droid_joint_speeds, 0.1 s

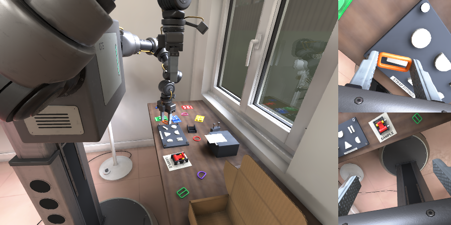R joints 132 -3 -87 117 -69 37 -143, 315 33 429, 0 0 -100, 0 -100 0, 110. L joints 84 59 -124 130 -60 -27 18, 315 366 60, 0 0 -100, 68 -73 0, 49. Torso joints 720. Base. Camera 271 -495 555, 6 89 -45, 100 -6 2

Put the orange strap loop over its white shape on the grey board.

[0.00, 0.00, 0.00, 0.01, 0.00, 0.00, 0.01, 0.00, -0.08, -0.08, 0.01, -0.01, 0.04, -0.07, -0.10, 0.64, 0.000, 0.000, 0.000, 0.00]
